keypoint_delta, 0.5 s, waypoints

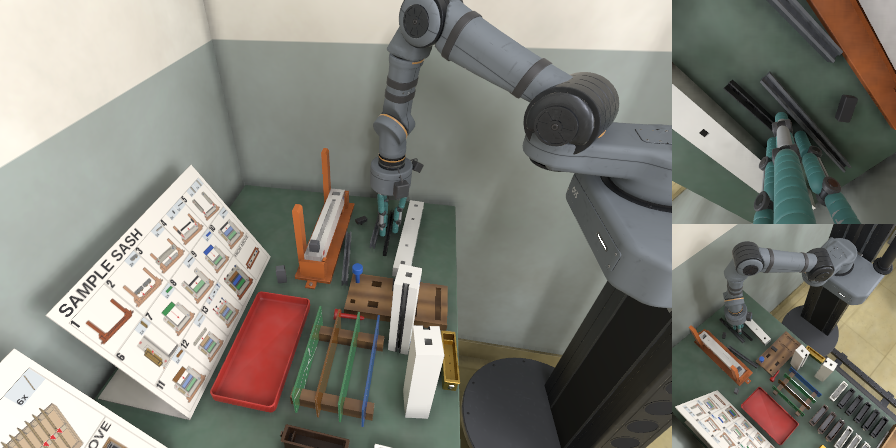R 117 685 811, 0 100 0, -98 0 22, 27. Base. Camera 1468, -2 64 77, 100 3 0

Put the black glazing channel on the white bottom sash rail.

R500503500474501506526501494 B500500500
